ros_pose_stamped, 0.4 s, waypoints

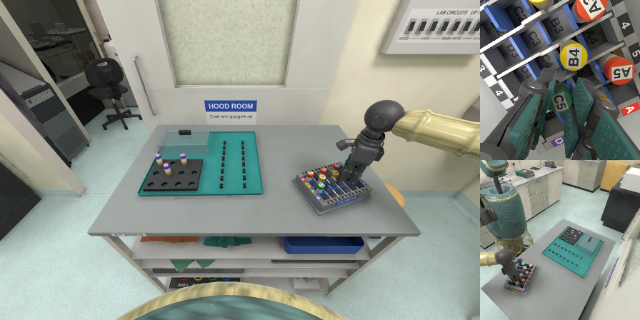R 651 -286 81, 1 0 -100, 97 -25 1, 20. Head 11 42. Camera 133 14 554, 73 14 -66, 19 -98 0
pose: {position: {x: 0.6514, y: -0.2856, z: 0.0810}, orientation: {x: 0.791, y: 0.612, z: 0.006, w: 0.004}}
gripper: {position: 0.0196}
head: {pan: 0.187, tilt: 0.726}

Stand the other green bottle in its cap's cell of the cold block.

pose: {position: {x: 0.6513, y: -0.2852, z: 0.0806}, orientation: {x: 0.791, y: 0.612, z: 0.006, w: 0.004}}
gripper: {position: 0.0349}
head: {pan: 0.188, tilt: 0.726}
